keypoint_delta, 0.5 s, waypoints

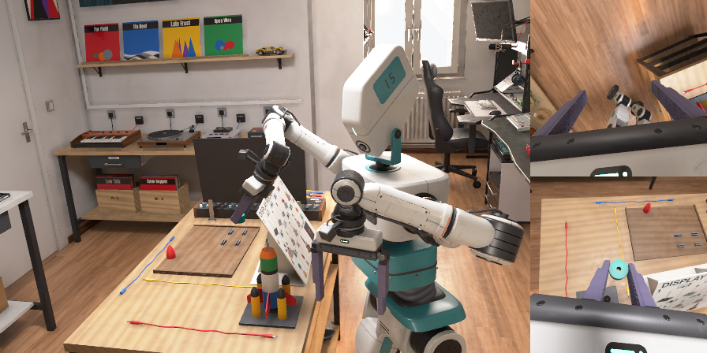R -122 602 1477, -50 82 28, 48 -1 88, 35. L 142 607 971, 0 100 0, -88 0 48, 128. Base. Camera 890, -2 31 95, 100 7 0

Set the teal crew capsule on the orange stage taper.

R579499432509500495467501439 L500500500500500500500500500
